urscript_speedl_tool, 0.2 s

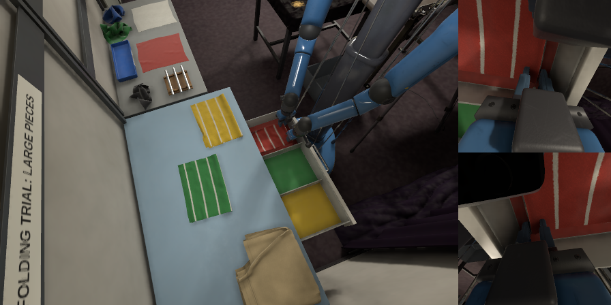R 274 1115 681, 0 100 0, -94 0 -35, 22. L 311 1114 579, -8 98 19, 93 0 36, 22. Base. Camera 1826, -4 91 41, 100 4 0

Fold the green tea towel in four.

speedl(in_tool([-0.004, -0.021, -0.010, 0.04, 0.00, 0.00]), a=5) # right
rq_move(194) # right
speedl(in_tool([0.001, 0.019, -0.009, 0.00, 0.00, 0.00]), a=5) # left
rq_move(196) # left
set_base([0.000, 0.000, 0.00])
